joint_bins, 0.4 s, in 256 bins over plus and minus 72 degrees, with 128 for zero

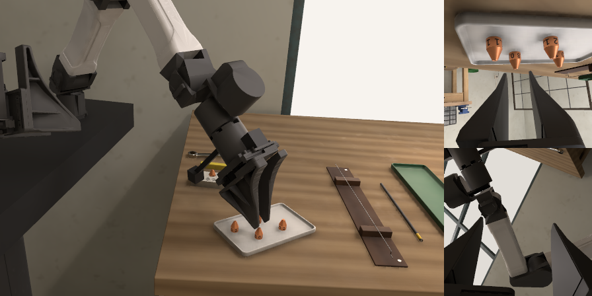R joints 44 -57 167 -7 77 -23, 247 -92 188, 53 82 -20, -82 45 -34, 75. L joints 34 40 96 -5 90 0, 526 -8 37, 63 -41 -65, 55 83 1, 24. Camera 538 -591 403, -12 91 -39, 99 15 6

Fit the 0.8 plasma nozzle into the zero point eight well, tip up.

128 128 128 128 128 128 255 128 131 129 124 128 128 71
